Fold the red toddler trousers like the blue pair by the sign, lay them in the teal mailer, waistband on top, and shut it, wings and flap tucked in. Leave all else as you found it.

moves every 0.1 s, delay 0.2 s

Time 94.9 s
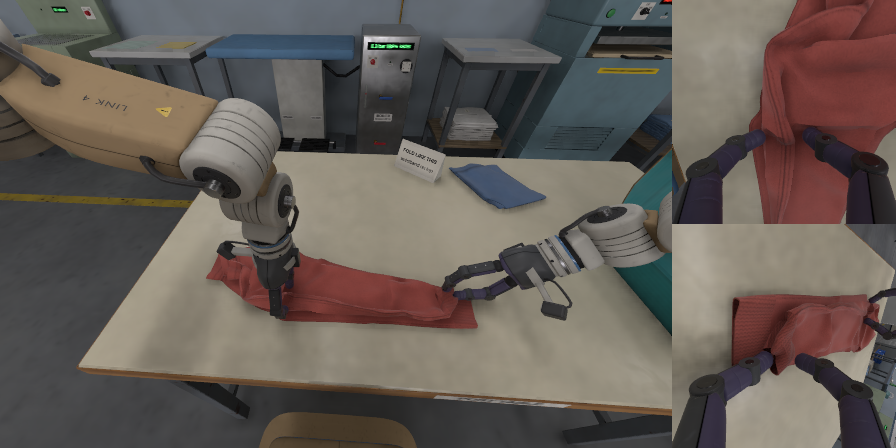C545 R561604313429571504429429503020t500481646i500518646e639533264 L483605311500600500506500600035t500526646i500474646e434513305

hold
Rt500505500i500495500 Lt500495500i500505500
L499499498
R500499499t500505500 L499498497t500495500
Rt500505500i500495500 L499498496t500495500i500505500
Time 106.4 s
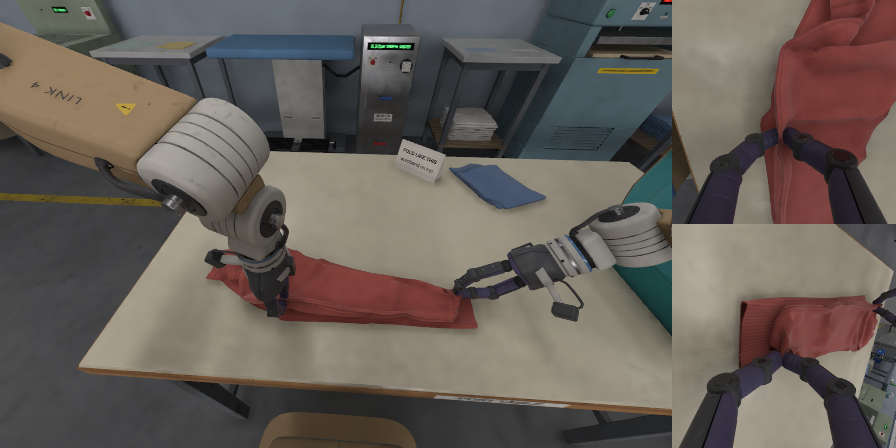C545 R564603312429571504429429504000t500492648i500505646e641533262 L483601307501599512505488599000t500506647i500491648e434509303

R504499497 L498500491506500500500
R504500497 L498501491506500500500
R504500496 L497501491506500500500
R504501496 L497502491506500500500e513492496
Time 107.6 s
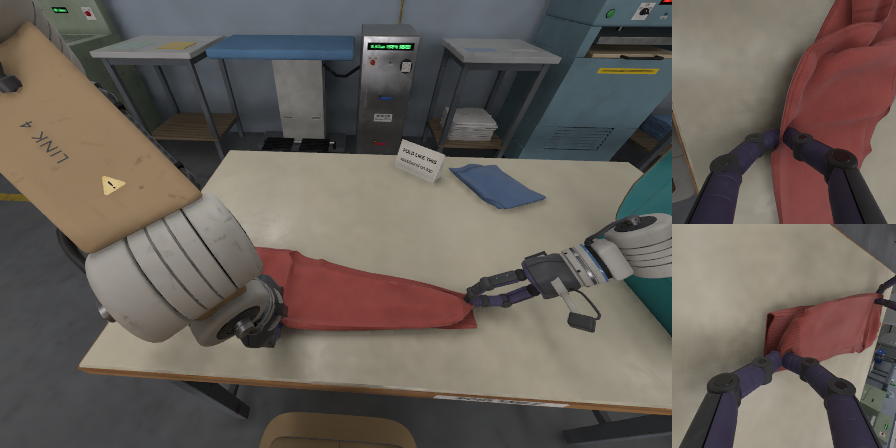C545 R570605309429571504429429504000t500492648i500505646e643534258 L481606300502594533505467594000t500506647i500491648e447505300

hold
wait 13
L499498498t500472481i500541471
L499498497t500490492i500520488
L499498497t500511498i500494497
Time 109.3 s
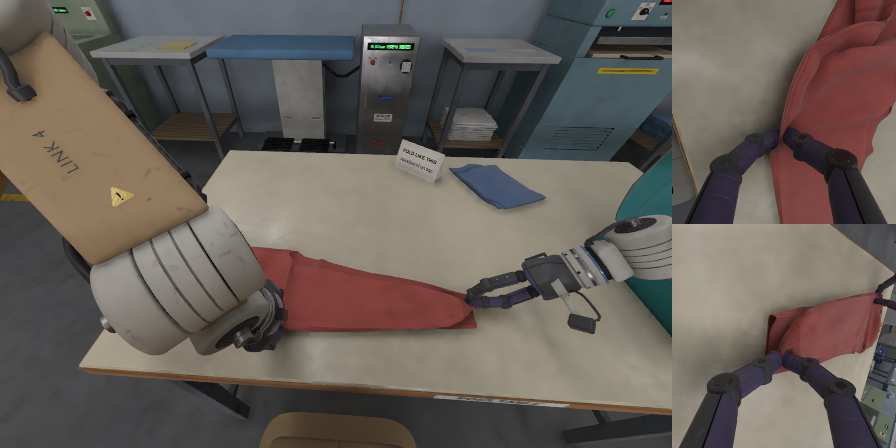C545 R570605309429571504429429504000t500492648i500505646e643534258 L481606300502594534505466594000t500506647i500491648e449506300

L499497498t500517499i500486499
L499496498t500519500i500482500
L499495499t500512501i500487502
L498491500498500500500t500503500i500495500
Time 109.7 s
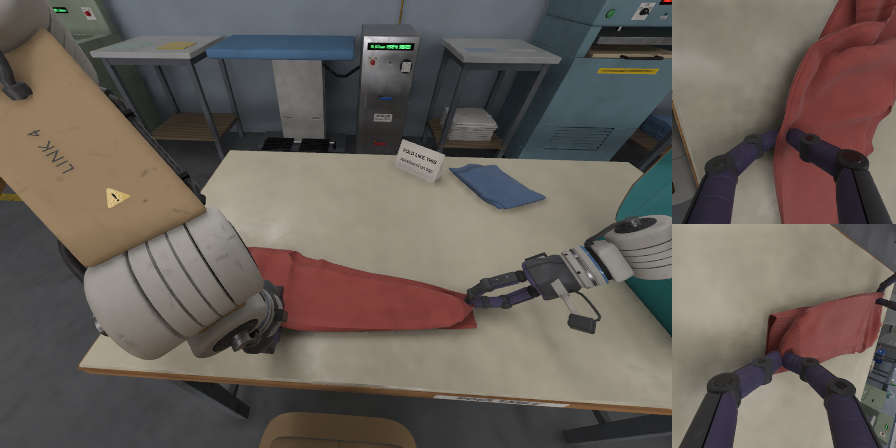C545 R570605309429571504429429504000t500492648i500505646e643534258 L481606299502594534505466594008t500514645i500489645e449505300

L496486502495500500500
L493481504493500500500i500501500
L491479505493500500500
L490480505494500500500
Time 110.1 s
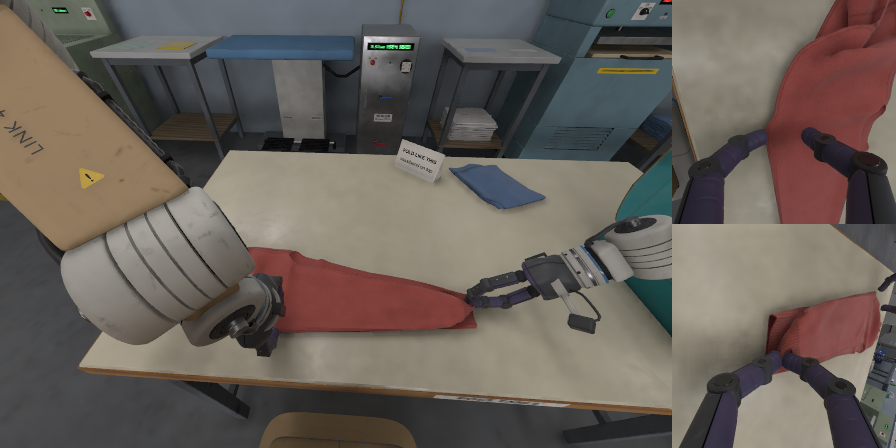C545 R570605309429571504429429504000t500492648i500505646e643534258 L481602300502595531505469595031t500524646i500477646e444503299

L489484506494500500500
L489491507495500501500
L489495509495500501500
L488498510496500500500
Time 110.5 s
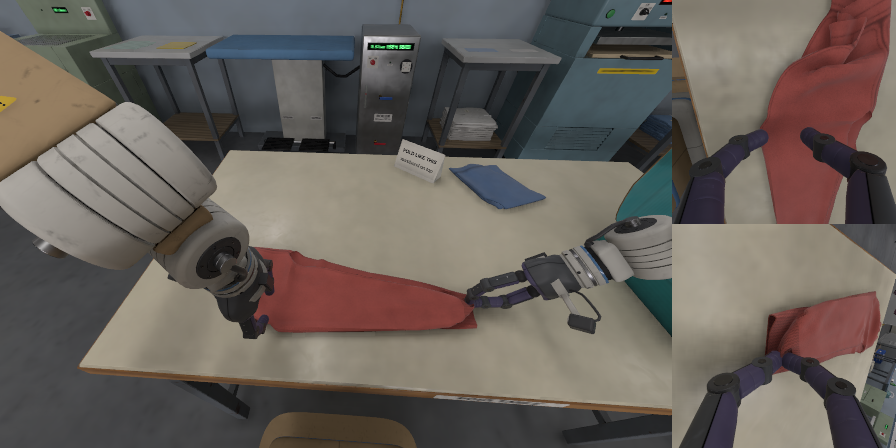C545 R570605309429571504429429504000t500492648i500505646e643534258 L477595302502598522505478597030t500524646i500477647e431499298

L486498511496500500500
L485498513496500500500
L485498515496500500500
L484499517497500501500e487503498
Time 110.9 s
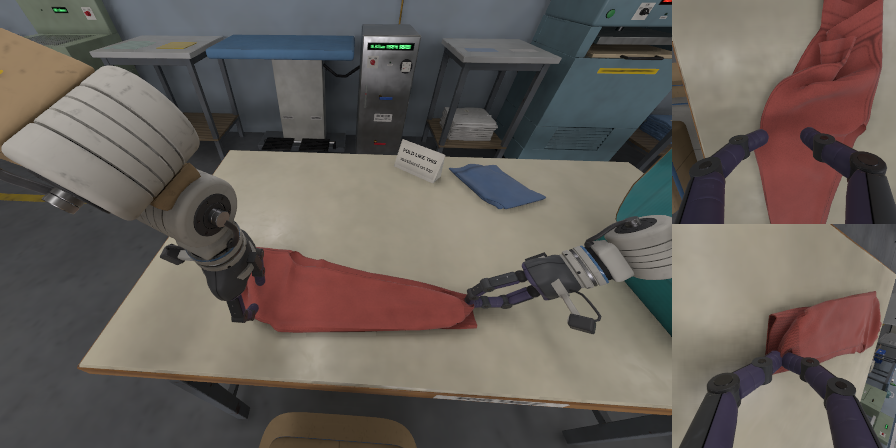C545 R570605309429571504429429504000t500492648i500505646e643534258 L472594306501599515506485599030t500524646i500477647e423501297

L483499518497500501500e488502498
L482498520496500500500
L481498521496499500500
L480499522497500500500
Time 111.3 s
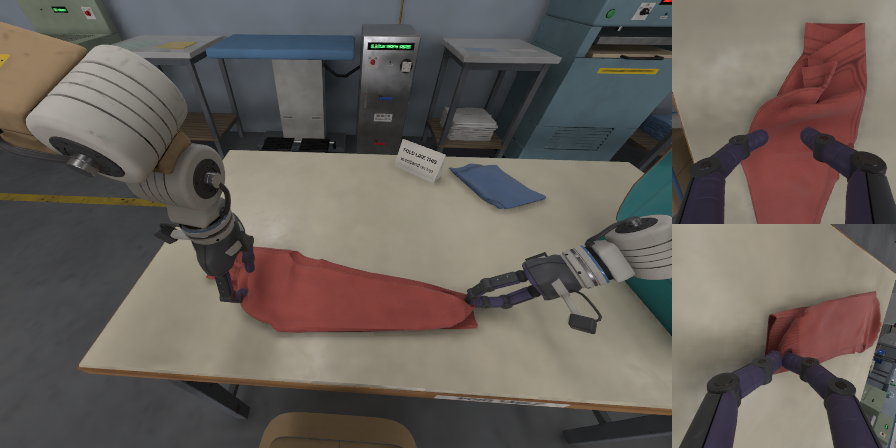C545 R570605309429571504429429504000t500492648i500505646e643534258 L466593313501600510506490599030t500524646i500477647e417502297

L480499524497500501500
L479498525497500501500
L480498524497500501500
L486499515498500500500
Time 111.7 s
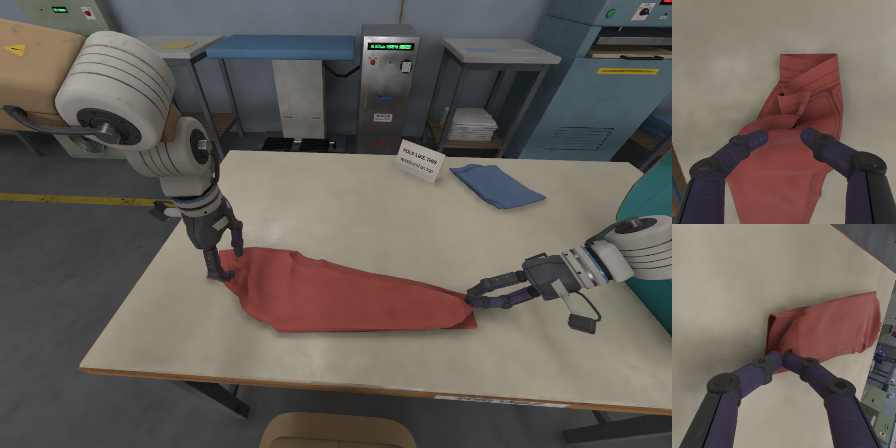C545 R570605309429571504429429504000t500492648i500505646e643534258 L458593323500600503506497600030t500524646i500477647e413505296

hold
hold
hold
L500503499498500500500
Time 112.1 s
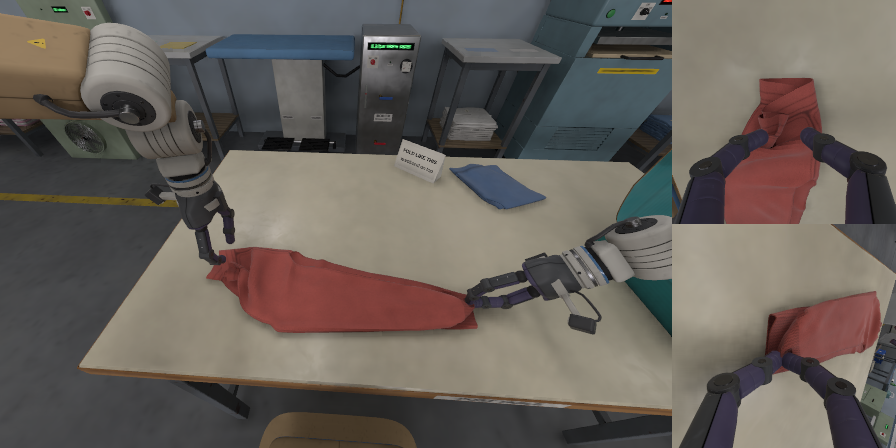C545 R570605309429571504429429504000t500492648i500505646e643534258 L452593330500600500506500600030t500524646i500477647e412506297

L500507499496500500500
L500510498494500500500
L500511498493500500500
L499512499493500501500
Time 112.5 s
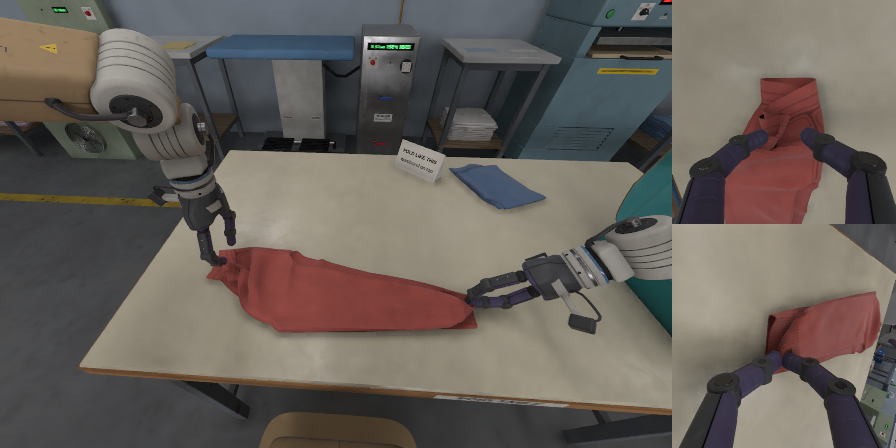C545 R570605309429571504429429504000t500492648i500505646e643534258 L453594330500600498506502600030t500524646i500477647e414507298

L499512499494500501500
L500511499496500500500
L499509499
L499508498
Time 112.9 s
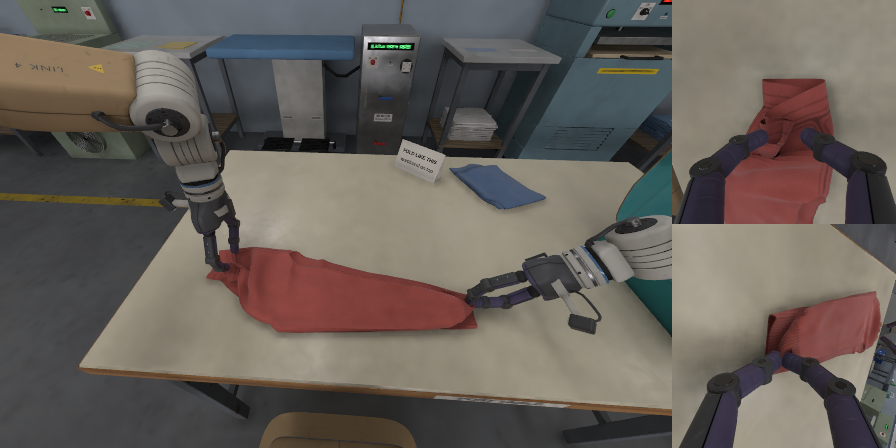C545 R570605309429571504429429504000t500492648i500505646e643534258 L453600329499599487506513599030t500524646i500477647e418511301

L499505498500500500500
L499503499
hold
hold
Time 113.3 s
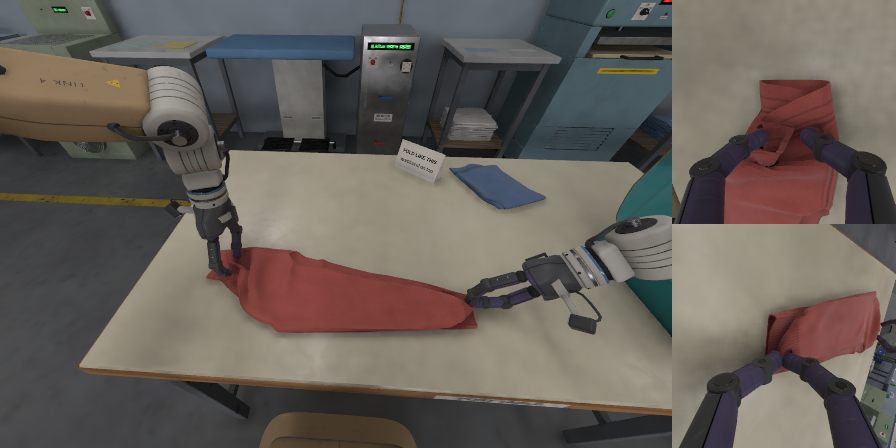C545 R570605309429571504429429504000t500492648i500505646e643534258 L453604329499599485506515599030t500524646i500477647e419513302

hold
Lt500496500i500505500
L499498498
Lt500496500i500505500
L499499497t500496500i500505500
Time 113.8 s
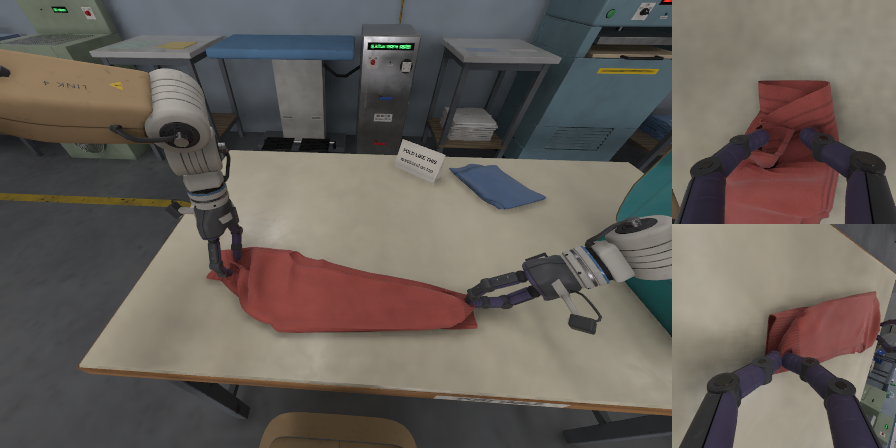C545 R570605309429571504429429504000t500492648i500505646e643534258 L453604329499599485506515599029t500523646i500478647e419513302

Lt500496500i500505500
Lt500496500i500505500
L499499498t500496500i500505500
Lt500496500i500505500
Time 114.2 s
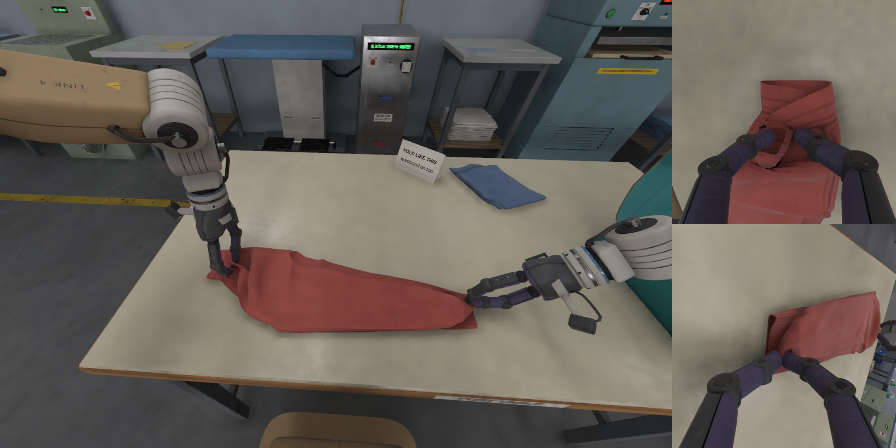C545 R570605309429571504429429504000t500492648i500505646e643534258 L453604329499599485506515599016t500517646i500485647e418513302

Lt500496500i500505500
Lt500496500i500505500
Lt500496500i500505500
Lt500496500i500505500
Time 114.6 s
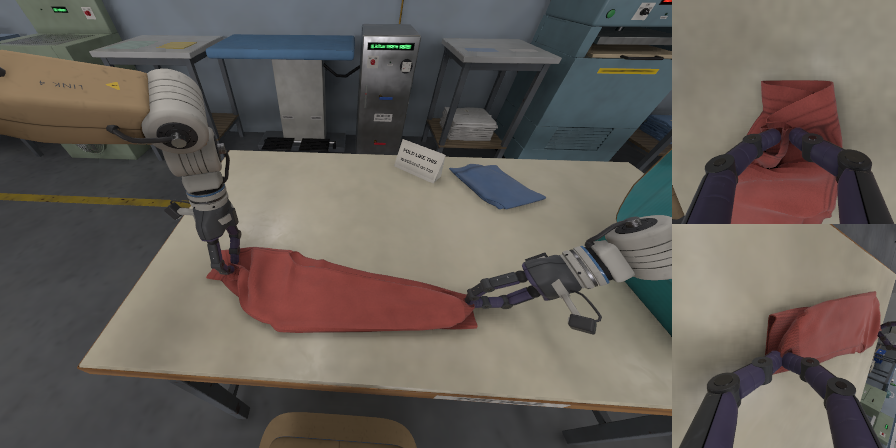C545 R570605309429571504429429504000t500492648i500505646e643534258 L453604328499599485506515599006t500512646i500490647e418513302

Lt500496500i500506500
Lt500495500i500506499
Lt500494500i500507499
L499496499501500500500t500497499i500505498
L499493499503500500500t500485492i500523488
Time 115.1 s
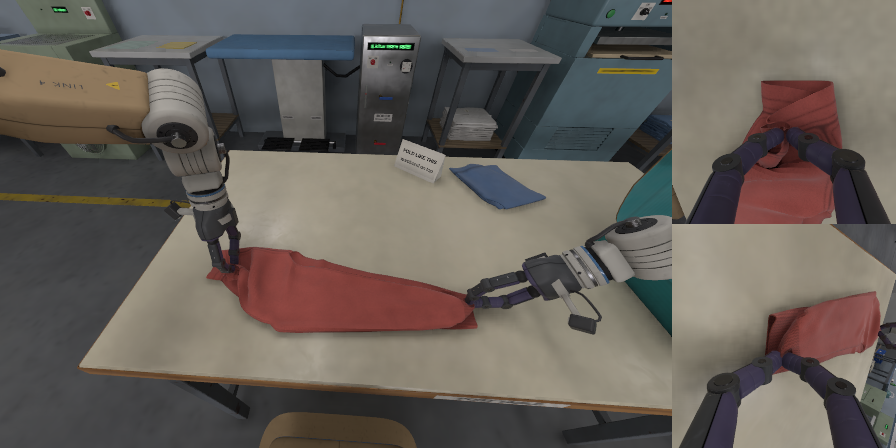C545 R570605309429571504429429504000t500492648i500505646e643534258 L453604328499599485506515599001t500510647i500493648e418513302

L498491498504500500500t500473484i500539474
L497491498504500499500t500466477i500547462
L496490499504500499500t500466478
L495489499505500500500i500546463
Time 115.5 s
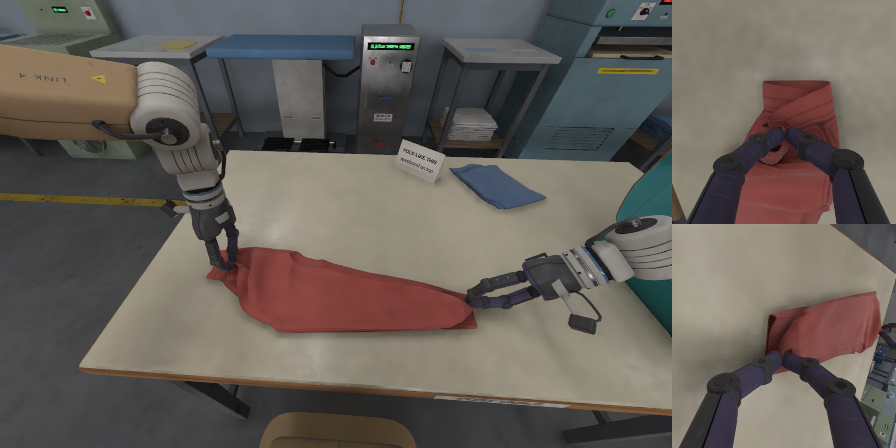C545 R570605309429571504429429504000t500492648i500505646e643534258 L452602328499599489506511599000t500510647i500494648e416512301

L494489500505500500500
L494489499505500500500e492491493
L493490500504500500500e493492493
L492490500503500500500
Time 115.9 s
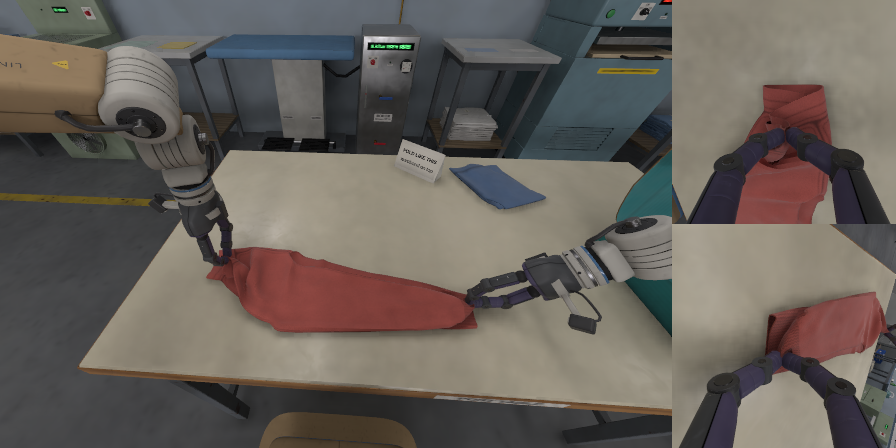C545 R570605309429571504429429504000t500492648i500505646e643534258 L450598329500600496506504600000t500509647i500494648e412509298

L490490501
L488490502
L488492502
L488493503
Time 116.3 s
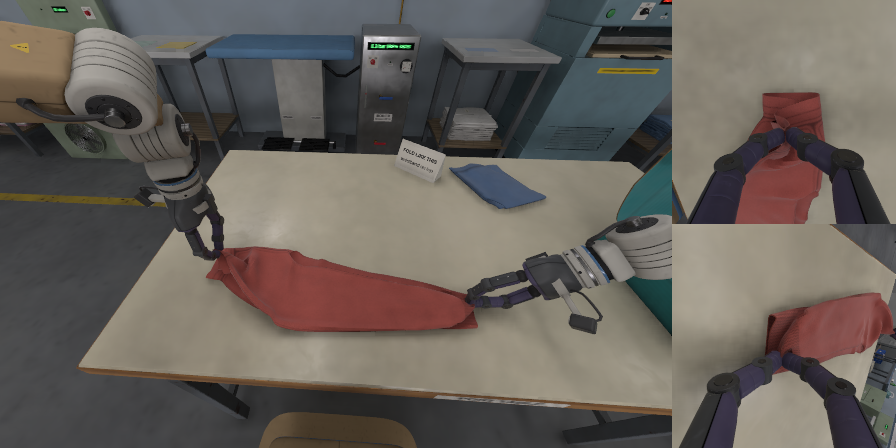C545 R570605309429571504429429504000t500492648i500505646e643534258 L447594329500600500506500600000t500509647i500494648e409506295

L488494502
L489495502
hold
hold
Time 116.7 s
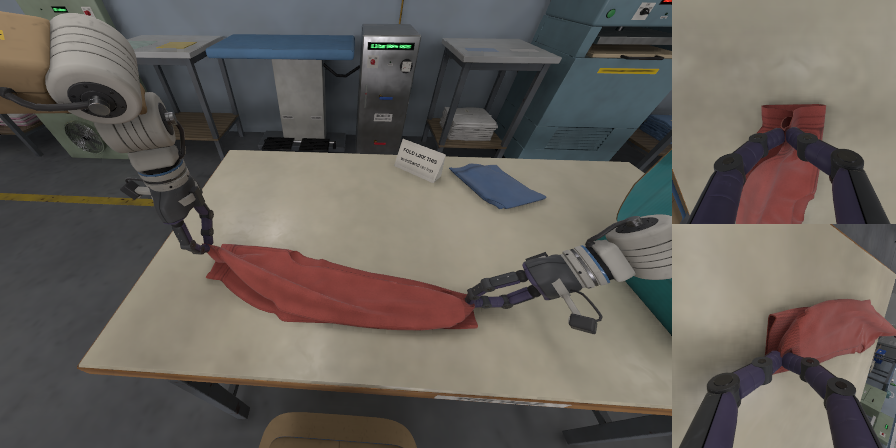C545 R570605309429571504429429504000t500492648i500505646e643534258 L442591331500600500506500600000t500509647i500494648e407505294

R500499499 L499499499501500500500
hold
hold
hold
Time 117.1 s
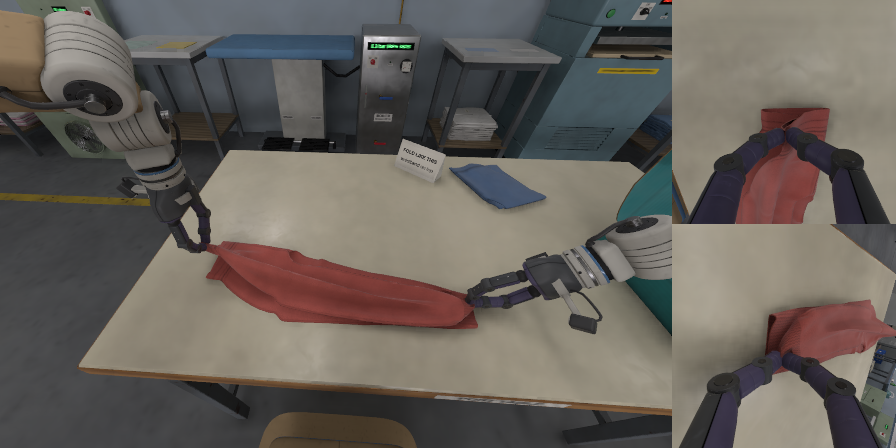C545 R570605309429571504429429504000t500492648i500505646e643534258 L441591331500600500506500600000t500509647i500494648e406505293

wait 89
L499500496502500500500
L499502492505500499500
L499504490507500499500
L498505489508500499500
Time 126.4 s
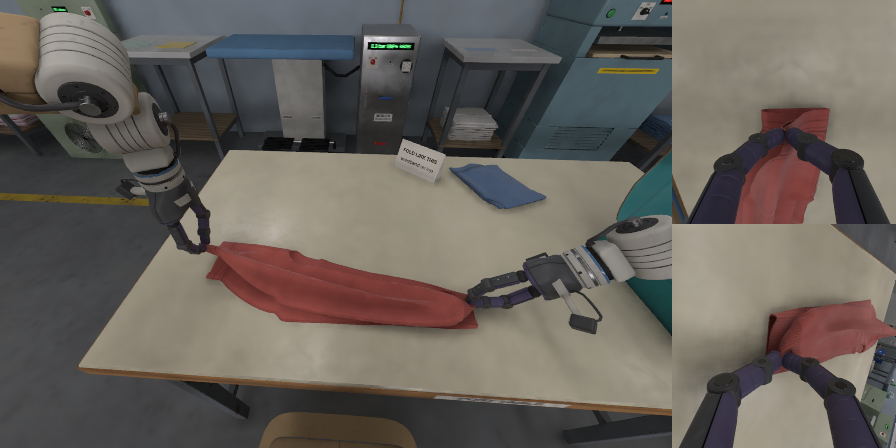C545 R570605309429571504429429504000t500492648i500505646e643534257 L441592330500600502506498600000t500509647i500494648e405505293

L498506489508500500500
L499507489509500499500
L500508490509500499500
L499509490510500499500
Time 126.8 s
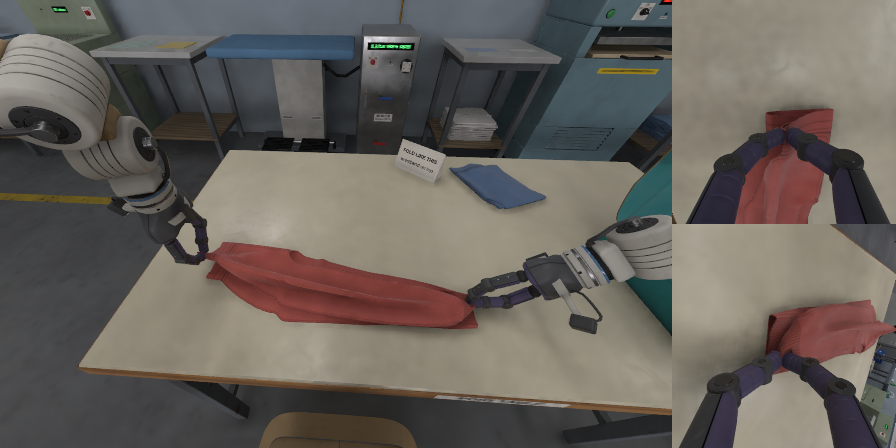C545 R570605309429571504429429504000t500492648i500505646e643534258 L441594327500599514506486599000t500509647i500494648e399506290

L499510491510500499500
L499511492511500499500
L499510493510500500500
L500510494510500500500
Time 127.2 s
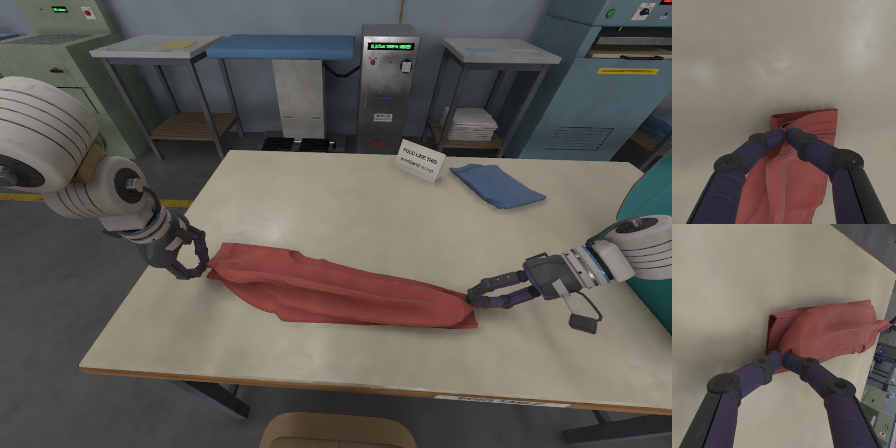C545 R570605309429571504429429504000t500492648i500505646e643534258 L441599324502596528505472596000t500509647i500494648e395509288

L500510495509500499500e501506504
L500510495508500499500
L500508496507500499500
L500507497506500500500
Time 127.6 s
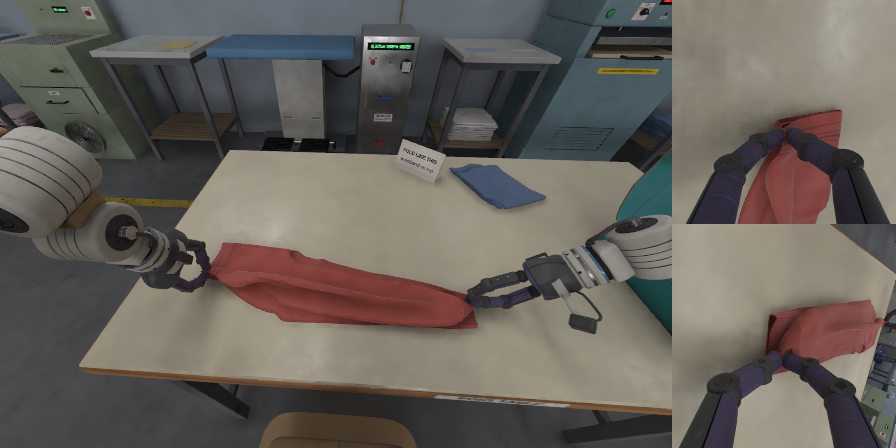C545 R570605309429571504429429504000t500492648i500505646e643534258 L441603322502591541505459591000t500509647i500494648e394512289

L500504498504500500500
hold
hold
hold
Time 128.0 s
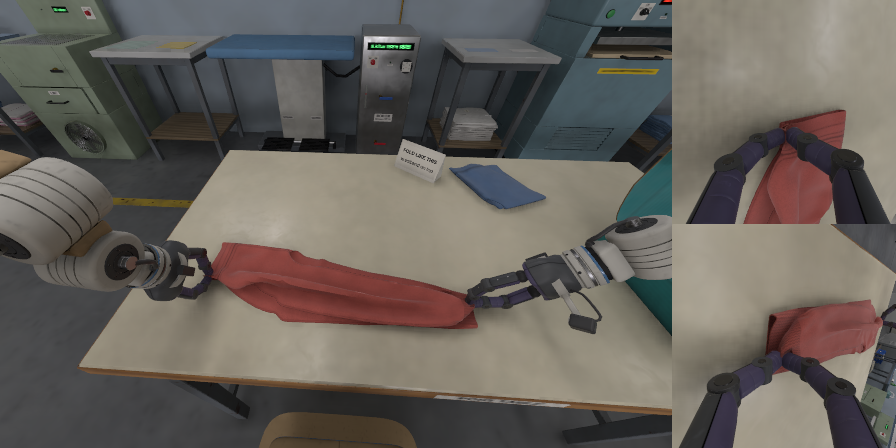C545 R570605309429571504429429504000t500492648i500505646e643534258 L441606322502588547505453588000t500509647i500494648e396514291

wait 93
Ri500459468 L499498498i500545464
R500498499t500527483i500468478 L498498498t500474484i500536474
R500497499t500508493i500490493 L498497498t500492494i500512491
R501497499t500493498i500510500 L499496498t500507498i500491498
R501497499t500490499i500513501 L499496498t500509499i500488499
R502497499t500489500i500515502 L499495498499500500500t500511501i500486500
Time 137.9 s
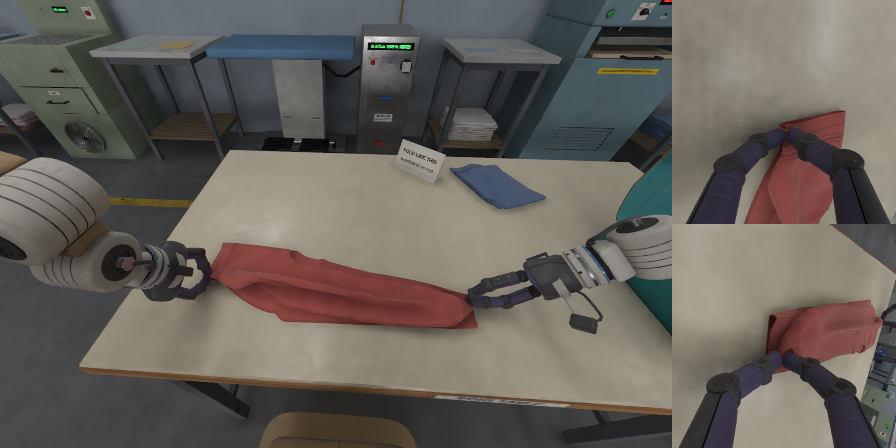C545 R570605309429571504429429504000t500491647i500506646e643534258 L441606321502588547505453588000t500510647i500494648e395514291

R503494499t500493500i500509501 L499491497496500499500t500506501i500491501
R504492499t500499500i500503500 L499487497494500497500t500501501i500497501
R505489499 L500482497493500496500t500499500
R506487500i500499500 L500480497492500496500i500501500
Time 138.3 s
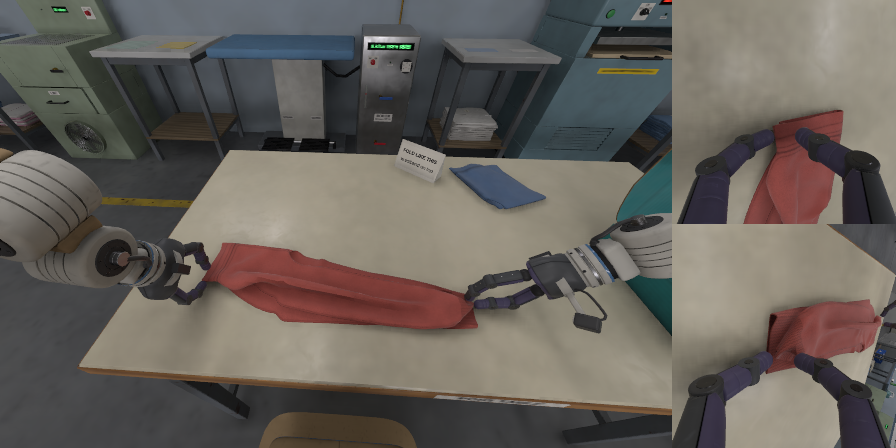C545 R571604309429571504429429504022t500480646i500519647e644534257 L441604321503589545505455589022t500520646i500481646e394512289

R506487501 L500482497491501496500
R504488501 L500487497491501496500
R498490502500500499500 L502491497491502496500
R491492503500500498500 L505496496491502495500
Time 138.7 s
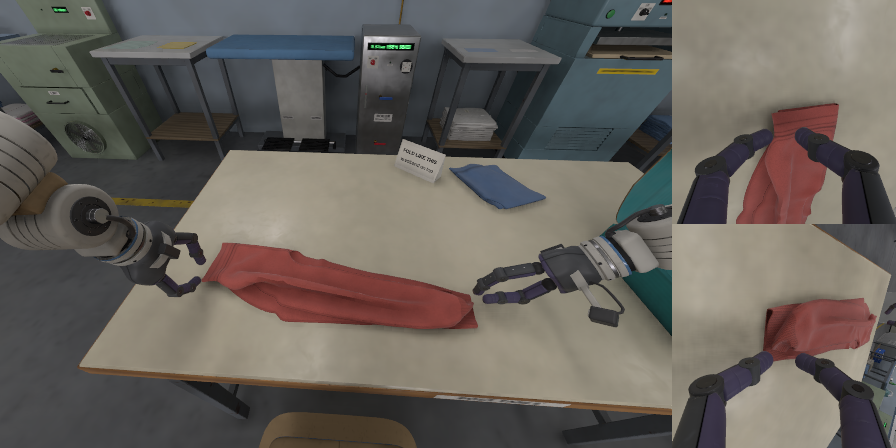C545 R574600309429571504429429504021t500481646i500519646e644533255 L441597320508593535503465594020t500519646i500482647e388510283

R482493504 L508499496491502495500
R474493505500500498500 L512499495491503495500
R466493507500500498500e485490525 L516499493491503495500
R460493509500500498500e482490530 L519499492490503494500
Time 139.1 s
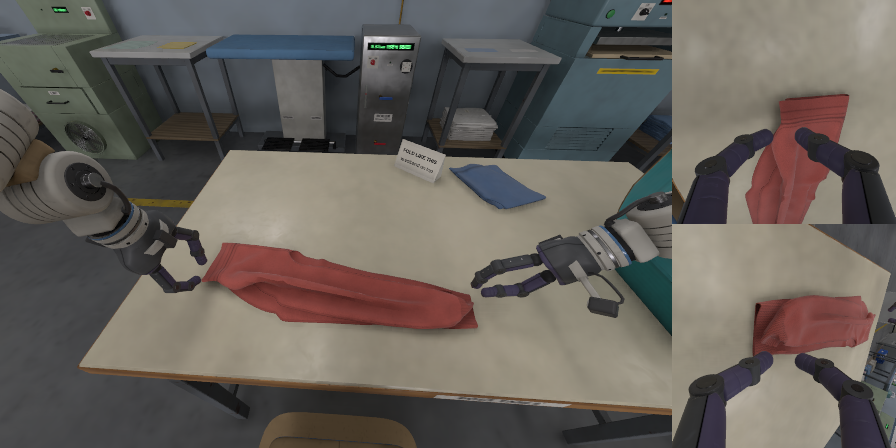C545 R571596311431572504428431504020t500481646i500518646e643531258 L443595318515596522503477597020t500519646i500482647e386510281

R456493510500500498500 L521499492490503494500
R452494510500500498500 L523499492490503494500
R448494510500500498500 L525499492491502494500e514500512
R446494511500500498500 L526500492490502494500
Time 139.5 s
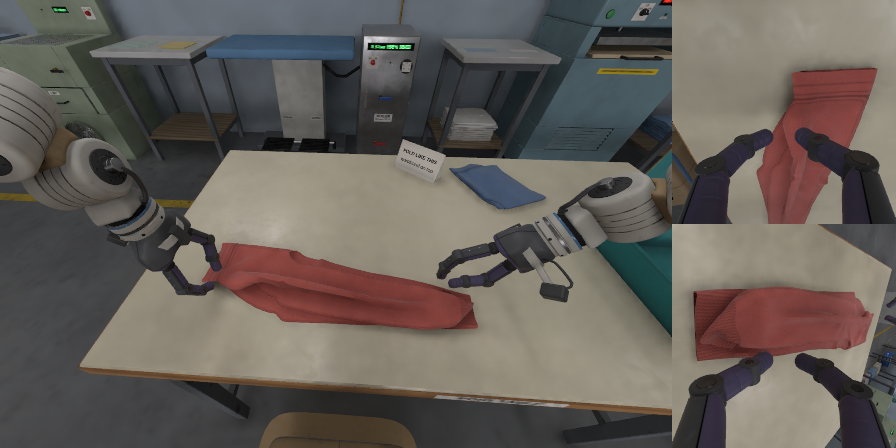C545 R555594315433574503426433504020t500481646i500518646e636528269 L451595315523597507507491599020t500519646i500482647e389511284

R446495511501501498500 L525499492491503495500
R446495511501501498500e455494533 L525499492491503494500
R448495511500500498500e455492529 L525499492491503494500
R450495511501500498500 L524499493490503494500
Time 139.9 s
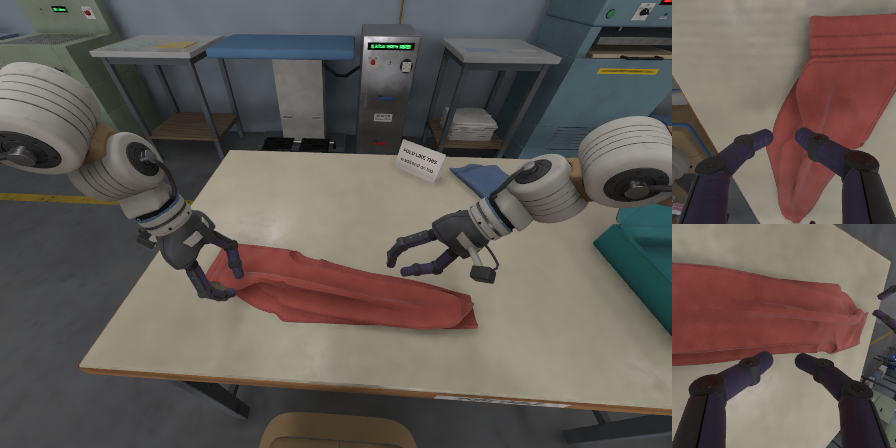C545 R536593319435576503424435504020t500481646i500518646e622526284 L461595312530595495509503600020t500519646i500482647e395511290

R455497509501501498500 L522500494490503494500
R459496508 L520499495490502494500
R466498507500500499500 L517500495491502494500
R471499507 L514500496491502495500
